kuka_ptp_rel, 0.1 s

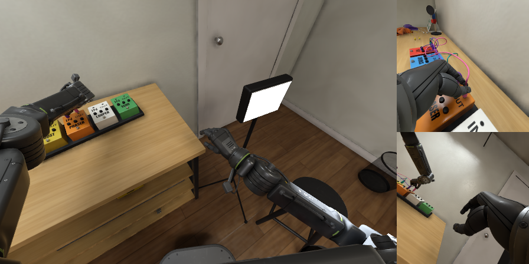R joints 2 43 -33 138 -16 -25 50, 440 -65 163, 68 46 -57, 47 32 82, 15, tips 13 20 104, 13 59 105, 5 36 62, -8 34 55, -18 33 50. L joints 85 29 -114 33 51 -61 150, 726 484 117, 66 21 -72, 30 -95 0, 0, tips 14 -31 105, 14 -44 106, 6 -37 57, -8 -33 52, -17 -32 47. Torso joints 692. Base. Head -6 49. Camera 128 -10 559, 65 -7 -75, -11 -99 0

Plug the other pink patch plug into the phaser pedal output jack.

R: GRIP(15.3)
L: PTP_REL {A1 -0.22, A2 -0.08, A3 0.06, A4 -0.20, A5 -0.09, A6 0.14, A7 0.08}
